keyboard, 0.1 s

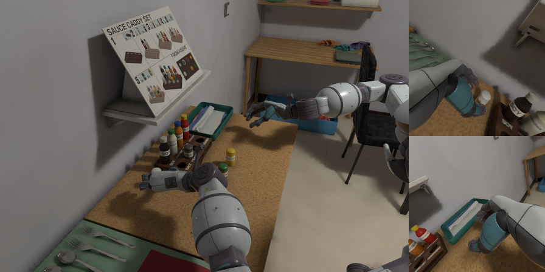R 212 672 1202, -84 53 -13, -16 -1 99, 58, tips 21 19 153, 30 97 155, 6 97 154. L -161 694 829, -30 55 78, 93 0 36, 57, tips 21 -19 153, 30 -97 154, 5 -97 155. Base. Camera 768, 0 53 85, 100 0 0

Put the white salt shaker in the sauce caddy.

L> a1 w1
